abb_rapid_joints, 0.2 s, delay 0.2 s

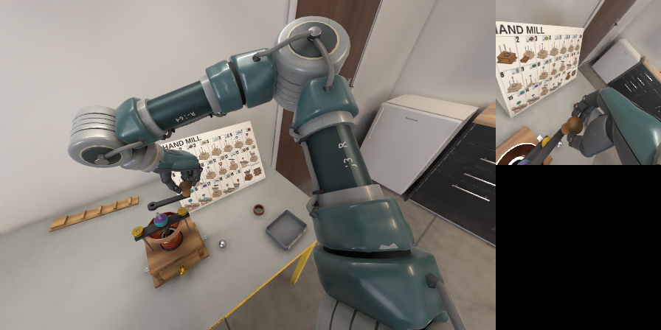R joints 129 23 -116 107 -80 103 -37, 483 -88 273, 2 0 -100, 32 -95 1, 24, tips 16 27 124, 24 68 125, 7 66 125, -11 43 56, -22 42 51. Torso joints 612. Base. Camera 125 -51 587, 66 -44 -61, -56 -83 0
MoveAbsJ [129.5,22.8,-116.0,107.4,-80.0,103.0,-36.6], vmax, fine, tool0;
g_MoveTo 24.4;
Set_thumb [15.7,27.5,123.8];
Set_index [24.1,67.5,125.2];
Set_middle [6.6,66.3,124.7];
Set_ring [-10.6,43.0,56.1];
Set_little [-22.1,42.1,50.7];
Set_torso [611.9];
Set_base [0.0,0.0,0.0];

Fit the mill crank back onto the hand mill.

MoveAbsJ [130.9,17.4,-121.2,105.2,-77.6,102.3,-39.8], vmax, fine, tool0;
g_MoveTo 9.5;
Set_thumb [17.1,38.0,121.9];
Set_index [23.5,62.5,123.9];
Set_middle [6.5,60.5,122.8];
Set_ring [-9.9,42.4,55.9];
Set_little [-21.3,41.3,51.2];
Set_base [0.0,-0.2,0.0];
